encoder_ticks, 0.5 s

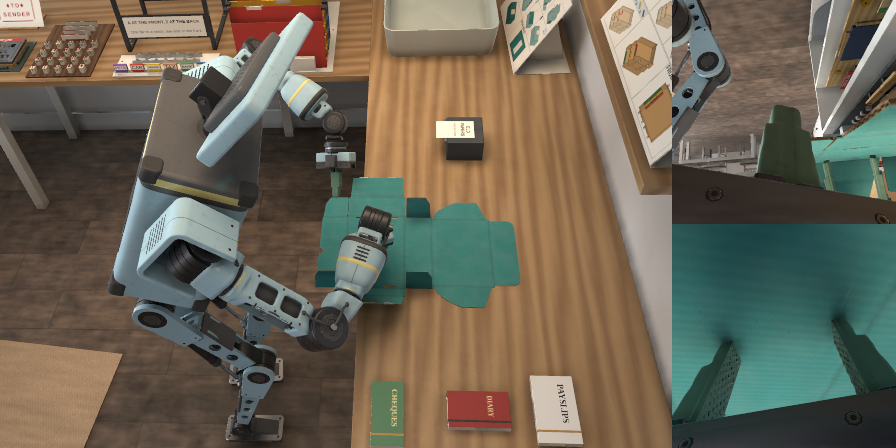R joints 73 15 -66 97 61 -88 141, 423 23 777, -10 30 -95, -95 -31 0, 72. L joints 48 75 -58 110 114 -49 73, 340 281 754, -4 -70 -71, 92 -30 24, 0. Torso joints 414. Base. Camera 415 -1178 2265, -4 66 -75, 100 -2 -7
2874,2222,1297,3148,2741,1052,3652,72,2598,2903,1386,3301,3344,1495,2882,0,414,0,0,2048

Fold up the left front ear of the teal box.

2873,2224,1282,3136,2738,1072,3649,72,2643,2898,1374,3384,3275,1504,3013,0,413,0,0,2048
